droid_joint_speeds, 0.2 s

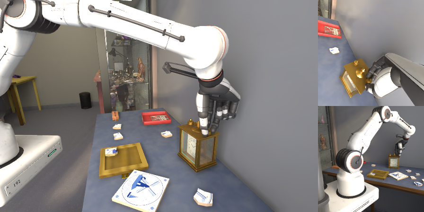R joints 4 39 69 19 67 -92, 773 81 157, -2 1 -100, 59 81 0, 15, tips 21 47 176, 33 84 178, 8 84 177, -14 57 89, -30 56 80. Torso joints 508. Base. Camera 627 -439 398, -4 95 -30, 100 4 -1

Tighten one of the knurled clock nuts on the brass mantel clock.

[-0.14, -0.41, 0.65, 0.04, -1.10, 1.45, 1.00, 0.000, 0.009, -0.005, 0.001, -0.005, -0.001, 0.000, -0.005, -0.002, 0.000, 0.002, -0.013, 0.001, 0.003, -0.007, 0.000, 0.000, 0.000, 0.00]
